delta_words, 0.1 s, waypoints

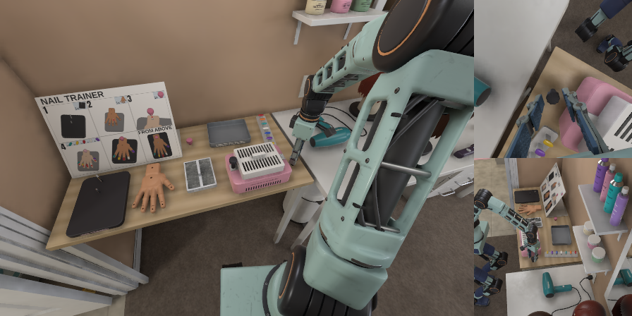R 230 544 496, 0 100 -1, -51 -1 -86, 42. Base. Camera 600, 0 75 66, 100 0 0

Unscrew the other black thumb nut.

R left 18 up 61 near 5 cw 35 B500500500
